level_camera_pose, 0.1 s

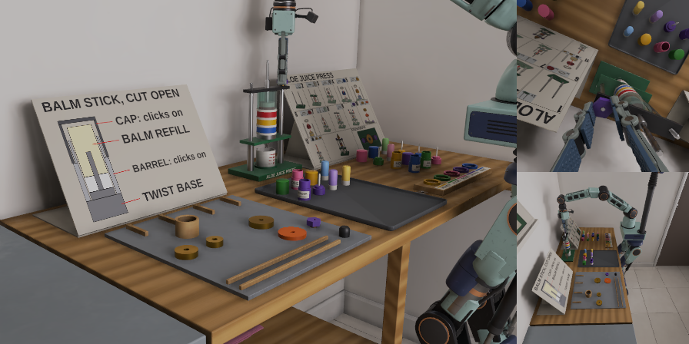R 71 169 1687, -1 100 0, -8 0 -100, 27. Base. Camera 441, 0 26 97, 100 -1 0
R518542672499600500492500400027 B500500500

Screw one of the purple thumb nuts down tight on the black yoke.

R518543672499600500492500400041
